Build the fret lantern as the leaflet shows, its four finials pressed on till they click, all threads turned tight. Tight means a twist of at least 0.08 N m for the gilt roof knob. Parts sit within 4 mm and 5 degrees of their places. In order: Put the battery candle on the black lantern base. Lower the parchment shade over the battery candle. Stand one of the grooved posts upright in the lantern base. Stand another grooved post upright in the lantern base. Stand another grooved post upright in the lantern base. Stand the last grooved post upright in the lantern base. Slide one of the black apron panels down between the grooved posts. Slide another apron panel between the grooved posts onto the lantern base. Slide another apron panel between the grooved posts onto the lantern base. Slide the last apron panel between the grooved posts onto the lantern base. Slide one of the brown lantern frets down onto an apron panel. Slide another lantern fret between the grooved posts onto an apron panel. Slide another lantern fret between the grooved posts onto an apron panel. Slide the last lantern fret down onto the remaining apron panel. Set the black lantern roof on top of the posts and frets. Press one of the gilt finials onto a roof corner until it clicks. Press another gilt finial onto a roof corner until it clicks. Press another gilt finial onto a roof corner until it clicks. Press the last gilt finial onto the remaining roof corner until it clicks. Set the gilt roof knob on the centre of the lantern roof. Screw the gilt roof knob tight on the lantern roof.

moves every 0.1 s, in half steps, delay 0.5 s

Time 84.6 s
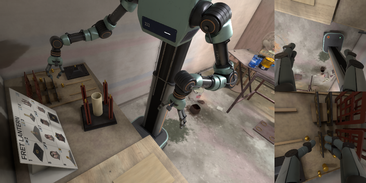C542 R373679462482595475417472453023t500479646i512519646m488519646e453608515 L563656375500600500428500569126t500575645i512426647m488426647e631614413

R503498501
hold
hold
R502512499
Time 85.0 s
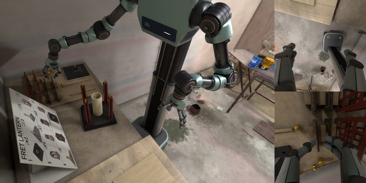C542 R366684466474595484419470450023t500479646i512519646m488519646e451608509 L563656375500600500428500569126t500575645i512426647m488426647e631614413

R502524499502500499500t500505500i500496500m500496500
R502530499m500495500
R502528499t500506500i500495500
R503528501t500506500i500495500m500495500
R501522502t500505500i500495500m500495500
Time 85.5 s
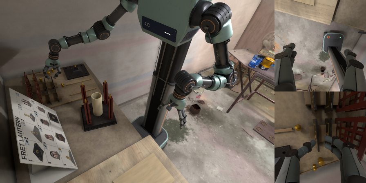C542 R366684466474595484419469450023t500479646i512519646m488519646e451608509 L563656375500600500428500569126t500575645i512426647m488426647e631614413

R501514502t500506500i500495500m500495500
Rt500506500i500495500m500495500
Rt500501500i500495500m500495500
Rt500502499i500499499m500498499
